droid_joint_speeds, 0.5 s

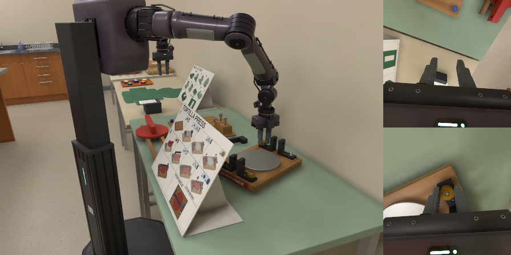R joints 84 62 -126 75 -49 7 -139, 449 -473 881, 0 0 -100, 91 -42 0, 25. L joints 118 44 -125 108 -70 14 -130, 464 217 1099, -1 1 -100, -98 19 1, 35. Torso joints 877. Base. Camera -553 -1057 1396, 65 67 -37, 71 -70 -2

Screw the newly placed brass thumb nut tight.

[-0.21, 0.06, 0.33, -0.03, -0.11, -0.09, 1.28, 1.00, 0.00, 0.00, 0.00, 0.00, 0.00, 0.00, 0.00, 0.68, 0.000, 0.000, 0.000, 0.000]
